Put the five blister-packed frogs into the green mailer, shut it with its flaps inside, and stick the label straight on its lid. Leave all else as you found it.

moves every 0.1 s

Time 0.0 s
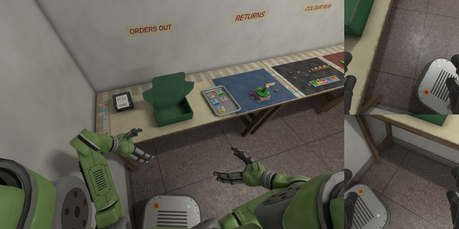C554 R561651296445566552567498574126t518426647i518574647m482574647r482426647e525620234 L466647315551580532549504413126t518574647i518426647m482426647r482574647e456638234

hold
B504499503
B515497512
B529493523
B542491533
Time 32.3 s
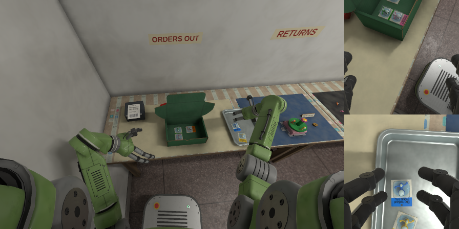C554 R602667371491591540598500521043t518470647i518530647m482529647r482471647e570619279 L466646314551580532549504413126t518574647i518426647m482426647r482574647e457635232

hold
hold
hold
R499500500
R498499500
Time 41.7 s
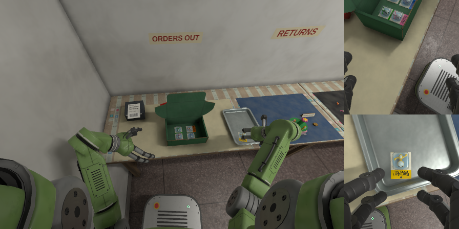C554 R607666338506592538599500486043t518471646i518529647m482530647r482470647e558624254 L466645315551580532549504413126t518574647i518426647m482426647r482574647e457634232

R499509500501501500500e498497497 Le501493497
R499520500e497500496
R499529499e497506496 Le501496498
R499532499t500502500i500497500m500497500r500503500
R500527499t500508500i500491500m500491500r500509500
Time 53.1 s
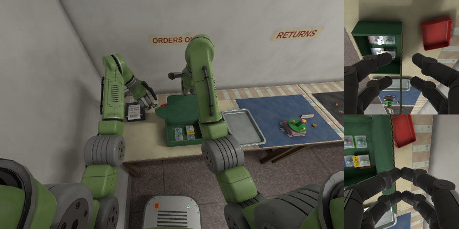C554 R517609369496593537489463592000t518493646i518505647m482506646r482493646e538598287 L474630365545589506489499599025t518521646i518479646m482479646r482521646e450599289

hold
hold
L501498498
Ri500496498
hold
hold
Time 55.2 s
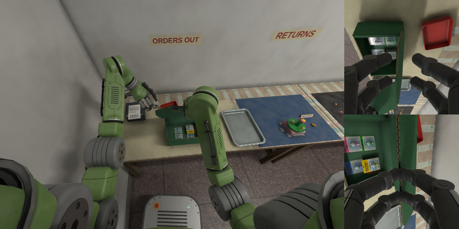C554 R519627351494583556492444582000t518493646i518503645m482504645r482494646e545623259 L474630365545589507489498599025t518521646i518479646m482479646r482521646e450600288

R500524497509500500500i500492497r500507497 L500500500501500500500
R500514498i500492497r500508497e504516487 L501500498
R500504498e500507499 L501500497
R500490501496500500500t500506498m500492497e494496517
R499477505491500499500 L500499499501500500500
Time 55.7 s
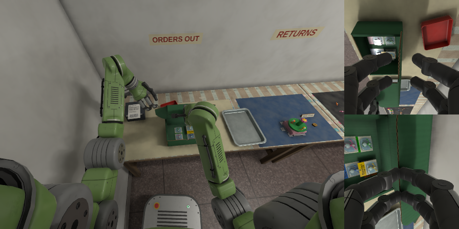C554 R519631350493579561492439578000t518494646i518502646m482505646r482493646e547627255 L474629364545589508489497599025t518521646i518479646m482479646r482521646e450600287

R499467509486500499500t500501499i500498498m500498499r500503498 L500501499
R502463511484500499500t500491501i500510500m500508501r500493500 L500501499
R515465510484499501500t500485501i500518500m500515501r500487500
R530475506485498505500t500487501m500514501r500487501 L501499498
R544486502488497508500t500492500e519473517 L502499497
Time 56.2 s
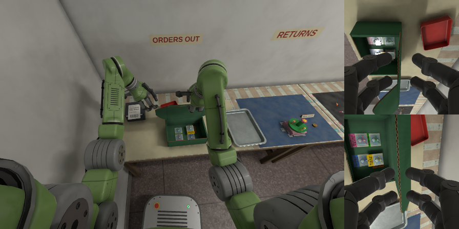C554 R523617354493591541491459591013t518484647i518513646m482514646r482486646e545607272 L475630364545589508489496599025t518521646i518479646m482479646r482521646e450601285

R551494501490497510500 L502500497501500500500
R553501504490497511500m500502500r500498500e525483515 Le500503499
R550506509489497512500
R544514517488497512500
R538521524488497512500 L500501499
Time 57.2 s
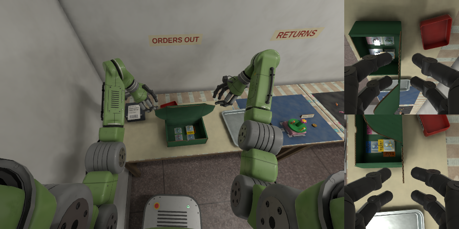C554 R560631371455589500489494599025t518479647i518520646m482521647r482479647e567593299 L475632363545589510488495599025t518521646i518479646m482479646r482521646e450603284

R499503502500500500500
R497500499 L499500498
hold
hold
hold
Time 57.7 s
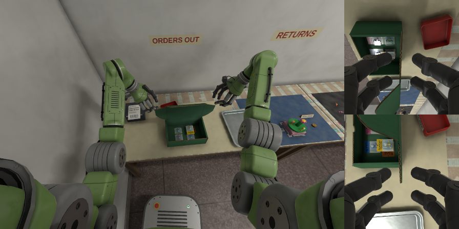C554 R560632373454589500489495599025t518479647i518520646m482521647r482479647e567594300 L475632363545589510488495599025t518521646i518479646m482479646r482521646e450603284

hold
R499499499 L499500500
hold
hold
hold
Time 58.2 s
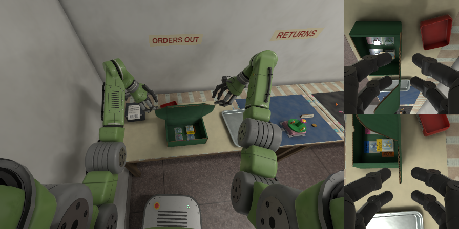C554 R560632373455589500489494599025t518479647i518520646m482521647r482479647e567594300 L475632363545589510488495599025t518521646i518479646m482479646r482521646e450603284

R494508498501500500500t500505500i500496500m500495500r500506500 L505508498501500500500t500495500i500504500m500504500r500496500
R489518497502499501500e495512494 L510518498502500500500
R486524496t500505500i500496500m500494500r500506500e493517494 L512524498502500500500t500495500i500505500m500505500r500495500e503510497
R487522497t500505500i500496500m500494500r500506500 L512523499502500500500t500495500i500505500m500505500r500495500
R488521498501500500500t500505500i500496500m500494500r500506500 L511521500t500495500i500504500m500504500r500496500
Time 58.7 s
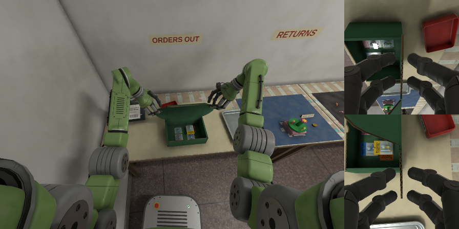C554 R555640372454589501488493599015t518485647i518516646m482515647r482485647e565599298 L479640363545589512489493599014t518515646i518484646m482484646r482516646e452607282

R490517499t500505500i500496501m500494500r500506500 L508517501501499500500t500495500i500505500m500505500r500495500
R494510499t500505500i500496500m500494499r500506499 L505510500t500495500i500505500m500505500r500495500
R498502499500501500500t500505500i500495500m500494500r500506500 L502503499500499500500t500495500i500505500m500505500r500495500
R499499496500507500500t500505500i500494500m500495500r500505500 L500499496500493500500t500495500i500505500m500505500r500495500
R499499493500514501500t500501500m500499500r500500499 L501499493500485499500t500495500i500505500m500505500r500495500
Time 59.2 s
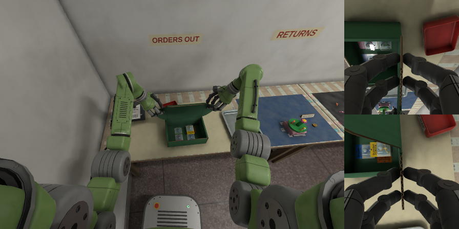C554 R552645371454589504495492600001t518492647i518509647m482509648r482493648e563604295 L482645363543589515482492598001t518507647i518491647m482491647r482509647e453610280

R499500491500519501500t500499500i500495500m500500499r500499499 L502499491501481499500t500501500i500501500m500505500r500495500
R498500490500520501500t500504498i500496498m500493497r500506497 L502500491501481498500t500497498i500504498m500504498r500497498
R498500491500519502500t500508497i500493496m500487495r500511496 L503500492500481498500t500492496i500509496m500510495r500493496
R498500492500519502500t500512495i500490494m500482492r500515494 L503500493500481498500t500487494i500513494m500514493r500489494
R497500493499519502500i500489494m500482492 L504500494500481498500t500488495i500511495
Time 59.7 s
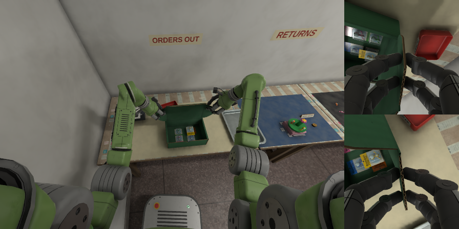C554 R552645369456588519526492596000t518492647i518507646m482510647r482495646e561610285 L483645361539588529452492588000t518508647i518494646m482491647r482506646e454616270

R496500493499519502500 L504501493500481498500t500489495r500490495
R496500493500520502500i500489495 L505500493500481498500
R495500492500520502500 L505500493500481498500
R495500492500519502500 L505501494500480498500
R494501493501519502500 L506501494501480498500
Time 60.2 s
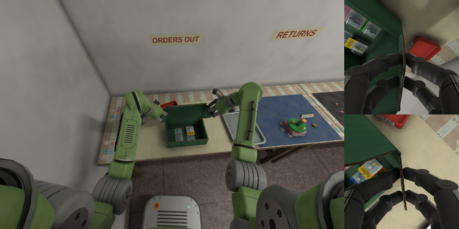C554 R551645365463587534560494580000t518493647i518507646m482510647r482496646e558614274 L485645358528586542423494563000t519508647i518494646m482492647r482506646e455620262

R494500494501519502500 L507501495501481498500
R494500494501519503500 L507500495501481498500
R493500494501519503500 L507500495501481498500
R493501494501519502500 L507501495501481498500
R493500494501519502500 L507500496502481498500
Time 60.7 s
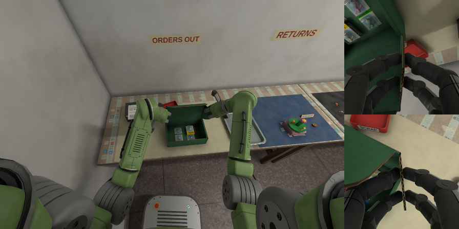C554 R548646363475585546583495555000t518493647i518508646m482509647r482496646e554618263 L488645356514585551406496534000t519508647i518494646m482492647r482507646e456622257

R493500494501519503500 L507500496502481498500
R492501494502519503500 L507501496502481498500
R492501494502519503500 L508501496502481498500
R493502493504519503500 L508502495505482497500
R493504491507518504500 L508503493508483497500
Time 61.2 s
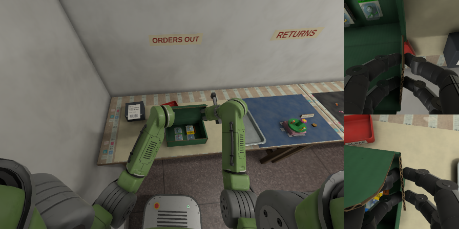C554 R546646360488582556597498524000t518493647i518508646m482509647r482495646e551620254 L491646354499581558400498501000t519508647i518494646m482493646r482507646e457624256

R494506488510515504500 L507506489511485498500
R495508486513512504500 L506508487513487499500
R497511485516508504500 L505511485516491499500
R498513484518505504500 L503513485518495500500
R500515485519502503500 L502515485519498501500
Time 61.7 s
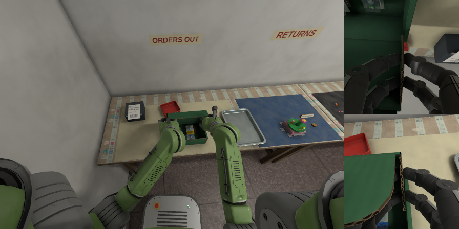C554 R544651355493564577600503507000t518494647i518508646m482509647r482495646e551625233 L494651348488563577401502484000t519508647i518494646m482493646r482507646e452630246

R500516486520500502500 L501516486520500502500
R501517487520499502500 L501517487520501502500
R500518487520499501500 L501518488519501502500
R500519489520499501500 L501519489519501503500
R500519490520499501500 L500519491519501503500
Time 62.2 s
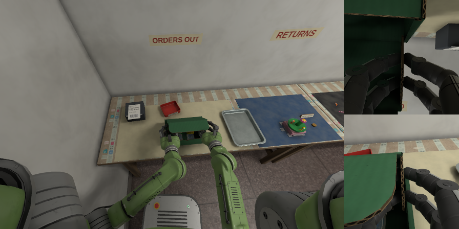C554 R545658349490534594599503510000t518494646i518508646m482509647r482495646e550628215 L494658343487533593401502485000t519507647i518493646m482493646r482508646e442635238

R501516493516499501500 L500515493515501502500
R501512495512500501500 L501511496511500501500
R499511496509500501500 L501509497509500501500
R500510497508500501500 L501509497508500501500
R501506498506501500500 L500506498506500500500
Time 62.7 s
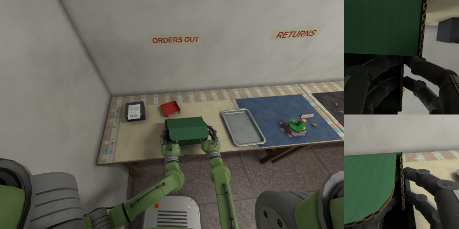C554 R545663347490515598599503510000t518494646i518508646m482509647r482495646e550636210 L495663340487515598401503486000t519507647i518493646m482493646r482507646e440638238

R501502500 L500502499503500500500
hold
hold
Rt500508496i500489495m500485493 Li500509496m500511494r500491496
Rt500504499i500495498m500493498r500506498 Lt500496498i500504498m500505497r500496498
Rt500499500i500501500m500501500r500499500 Lt500501500i500499500m500500501r500501500
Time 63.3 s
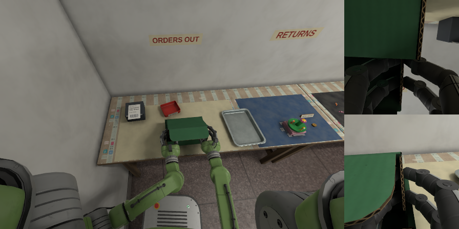C554 R546664347490514599600503509000t518493647i518508646m482510648r482495646e550638210 L494664340487514598401503486000t519508647i518493646m482492646r482508646e440638238

Rt500499500 Lm500499500
Rt500498500i500502500m500501500r500498500 Lt500502500i500498500m500499500r500502500
Rt500498500i500502500m500501500r500498500 Lt500502500i500498500m500498500r500502500
Rt500496500i500504500m500503500r500496500 Lt500503500i500496500m500496500r500504500
Rt500491500i500509500m500508499r500489500 Lt500509499i500490500m500490500r500509500
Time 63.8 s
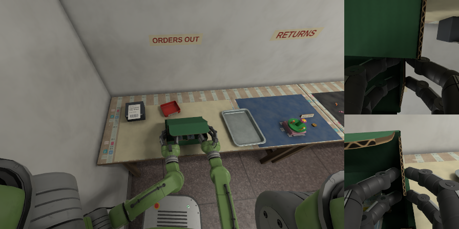C554 R546664347490514599600503509005t518490647i518512647m482513648r482492646e550638210 L494664340487514598401503486005t519512647i518490646m482490647r482511646e440638238

R500499499t500487500i500513500m500514498r500485500 Lt500513499i500487501m500487500r500513501
Rm500510499 Lt500510499r500511500
Ri500505500m500505499 Lt500504500r500506500
Li500497500
Rm500499500
Rr500499500
L500500499
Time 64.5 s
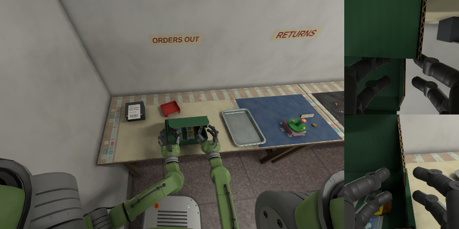C554 R546664346490514599600503509030t518477647i518523647m482523646r482477646e550637210 L494664340487514598401503486029t519523646i518477647m482477647r482523646e440638238

L501498494
R500499498 L501496487t500501500i500499500m500499500r500501500
R500498493 L498491479495500500500t500507500i500493500m500493500r500507500
R501496487 L491486472489500499500t500512500i500488500m500488500r500512500
R501494481497500500500t500494500i500506500m500506500r500494500 L485484474484501499500t500511500i500489500r500511500
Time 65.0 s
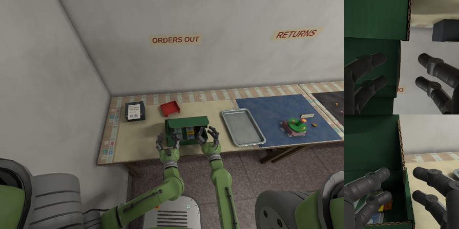C554 R546663344490514599600503509030t518477647i518523647m482523647r482477647e549636207 L493661332487521597401503486041t519529647i518472647m482472647r482528647e434636237

R501493477494500500500t500488500i500512500m500512500r500488500 L482488482481503501500
R500494477491501500500t500488500i500512500m500512500 L481490488480505502500
R500496481489502500500r500492500 L482493492481507503500
R500497486487502500500 L484495494482509504500
R502497487485503499500e507483493 L483496495481511506500e502492474
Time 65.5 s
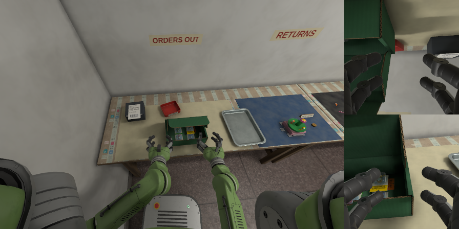C554 R546661333492533594600504507055t518464647i518535647m482535647r482465647e550625199 L484657325496555584400495499054t519535647i518465647m482465647r482535646e426628227

R502497486483504499500e509492493 L481497495479514506500e513497472
R503495485482504498500e510497496 L480497496479516505500e525501473
R503493485481503497500e509500501 L481496496479518505500e536503483
R504489485482501494500e507503505 L481497496480520504500e543507497
R505484487484499490500e506506510 L482498498480522503500e543507513
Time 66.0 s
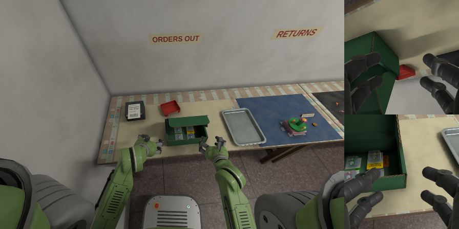C554 R548658326499558581600499502055t518464647i518535647m482535647r482465647e554622198 L475655322511579560404492528054t519535647i518465647m482465647r482535646e440627217

R506476491487495486500e504509513 L483498502482523503500e537503528
R507469497492491483500e500510516 L484499506484524504500e527498540
R506466500495487481500e498508516 L486500510486526504500e517495546
R506465501496486481500e497507517 L488499514488528504500
R507465501496486480500 L492500520492529505500
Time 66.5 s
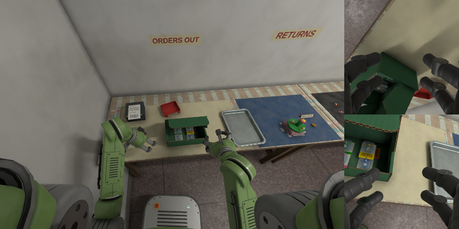C554 R552644322506568573593470520055t518464647i518535647m482535647r482465647e554628205 L468656325526592528426500568054t519535647i518465647m482465647r482535646e452628236

R508465500496486480500 L496501526497530506500
R508465500496486481500 L501502533502530506500
R507465500496487482500 L505501538505530506500
R505467502495487482500 L507502541508530506500
R502469503495486482500 L508502542509530505500
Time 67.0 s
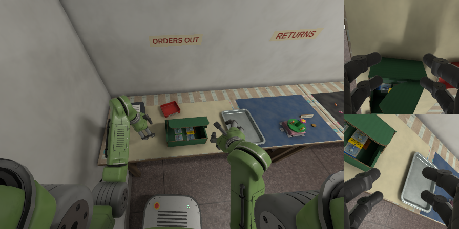C554 R555625323513570570568442546055t518464647i518535647m482535647r482465647e553629217 L469658344527595516477491597054t519535647i518465647m482465647r482535646e452623259

R497472506494485483500 L509503542510530505500
R492476509493484484500 L509502543510531505500
R484482513491484486500 L509503542510531505500
R477489517491484489500 L509503542510530505500
R471495520491484492500 L511503539510529505500
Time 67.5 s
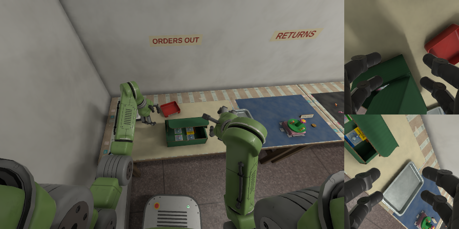C554 R548616329511576564535437569055t518464647i518535647m482535647r482465647e552625236 L473659366528595515531476592054t519535647i518465647m482465647r482535646e453619280

R467501522491485494500 L514503535511530505500
R465504522491485495500 L518504529511530505500
R465506522492486497500 L522505523510530505500
R465506522492486498500 L527506516510530505500
R465506522492485498500 L532507511510530505500
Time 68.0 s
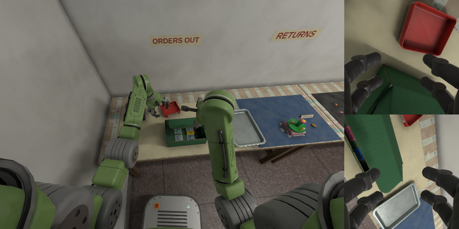C554 R529619341503585553511447584055t518464647i518535647m482535647r482465647e548619252 L483662379527595515576469558054t519535647i518465647m482465647r482535646e457614293

R466505522493485498500 L536508505510529505500
R467505521494486498500 L539508500510529505500
R472505518495488499500 L538508496509527504500
R479504513496491500500 L533506496507524503500
R488502507498494501500 L522504496505516502500
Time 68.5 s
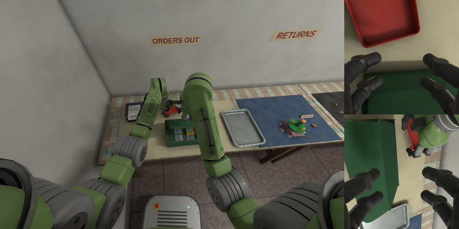C554 R516622349496590544492456589055t518464647i518535647m482535647r482465647e542613265 L500666379527595516594470515054t519535647i518465647m482465647r482535646e464613294

R495501502 L510501498503507501500
R499500499
hold
hold
hold
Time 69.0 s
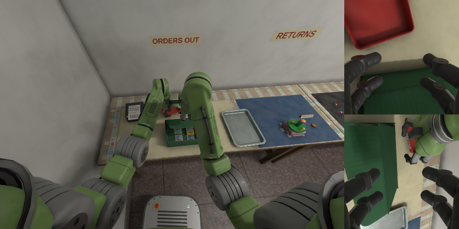C554 R514622350494590543490456589055t518464647i518535647m482535647r482465647e541613266 L503666379527595517595471508054t519535647i518465647m482465647r482535646e465613294

L500500499
R501499499
R501499499
hold
hold
R500509491500500499500 L503509495500500503500
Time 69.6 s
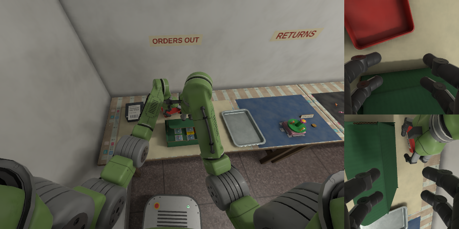C554 R514622350494590543490456589055t518464647i518535647m482535647r482465647e541613266 L503666379527595517595471509054t519535647i518465647m482465647r482535646e465613294

R500518484 L507519492499500506500
R501524481 L507523490499500506500
R501523483 L505518493
R501523483e507517482 L502512495e501503498
R501523483e507516481 Le501500500
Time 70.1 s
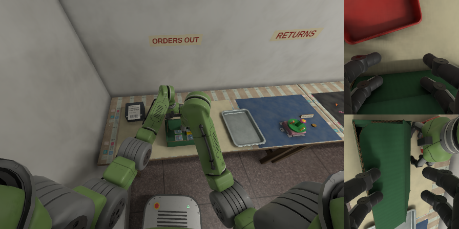C554 R515632342495590544489456589055t518465647i518536647m482535647r482465647e544620257 L505675376521597516597478509054t519535647i518465647m482465647r482535646e468615293

R501524484e508515482 Le500498501
R501524486
R501526489t500499499
R501527492
R500527497
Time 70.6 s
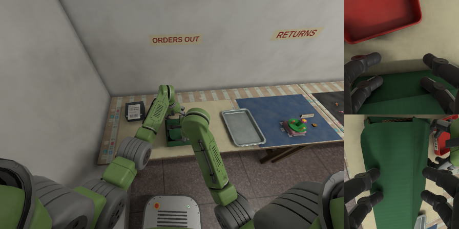C554 R516645336495590543489456589055t518465646i518536647m482535647r482465646e549625248 L505674376521596516597477509054t519535647i518465647m482465647r482535646e468614293

R500526502
R499524510
R498521515t500500501
R497515517 L500500499500499501500m500499500
R498510515
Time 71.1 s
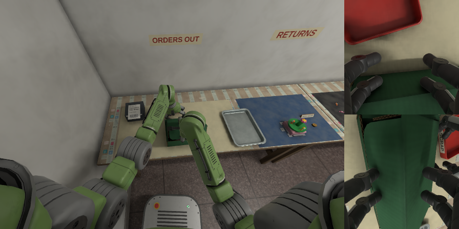C554 R515657342495590543489457590056t518463647i518536647m482535647r482463647e548629250 L505674376520597516597478509054t519535647i518465647m482464647r482535646e468614293

R499505509r500502500 L500500498500500500500
Rt500502500
Rr500502500
R500500500r500503500
R500501500t500502500 Lm500500499
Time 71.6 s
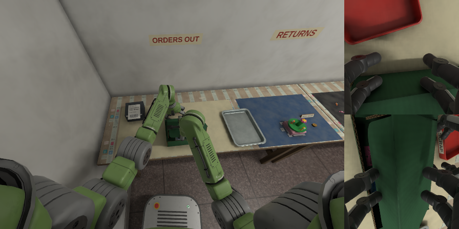C554 R515657344495590543489457590056t518464647i518536647m482535647r482464647e547629251 L505674376521597516597478509054t519535647i518465647m482464647r482535646e468614293

R500506498
R500512496t500502500
R500515494499500499500
R500513494496499499500
R500512495490499499500i500499500
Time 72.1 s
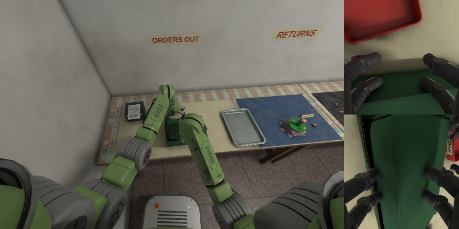C554 R515663342496592540488460591057t518464647i518537647m482537646r482464647e548630250 L505674376521597516597478509054t519535647i518465647m482465646r482535646e468614293

R500509498484499498500r500502500 Lm500499501
R499506500481499498500i500498500m500498500 Lr500501500
R499506499480500498500t500503499
R500507498480500498500
R500506498481500497500m500498501
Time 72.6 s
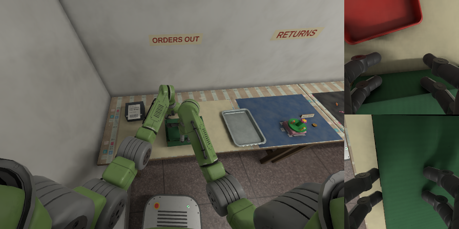C554 R515666340499600509487491599056t518465646i518537646m482536646r482465647e543623263 L505674376521597516597478509054t519535647i518465647m482464647r482536646e468614293

R500507498485500498500r500502500 Lm500501500
R500508498490500499500i500497501 Lr500501501
R501506498494500499500t500499500i500498500r500499500 L500499499
Ri500499500 Lr500499500
Ri500501500
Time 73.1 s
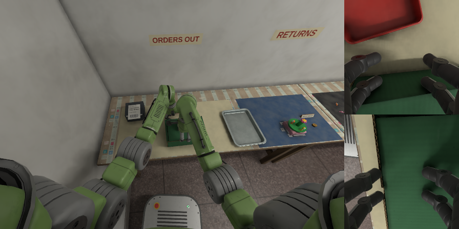C554 R515668340501600498487503599054t518465646i518535647m482536647r482465647e541619270 L505674376521597516597478509054t519535647i518465647m482464647r482536647e468614293

Rm500497500
R501502497 L500497499
R500499497 L500486499
R500495497 L499474500501498500500t500497500i500503500m500503500r500497500
R500490498 L492467503504492500500t500492500i500509500m500509500r500492500
R501485500t500502501i500497500m500497500r500503500 L484468504506486500500t500488500i500512500m500512500r500488500
